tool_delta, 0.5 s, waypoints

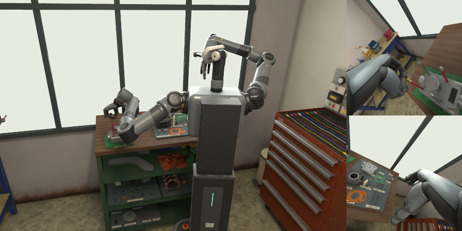R 211 491 1672, 0 100 0, 3 0 100, 96, tips 17 -13 122, 29 106 123, 6 107 125, -18 107 121. L -393 764 1540, -4 100 -1, 98 4 -21, 0, tips 17 -40 107, 24 -50 109, 6 -44 72, -13 -40 65. Camera 957, 1 43 90, 100 -2 0

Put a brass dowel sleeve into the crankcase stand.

R500500500 L501500516t501493497i499506496m500500493r500499494
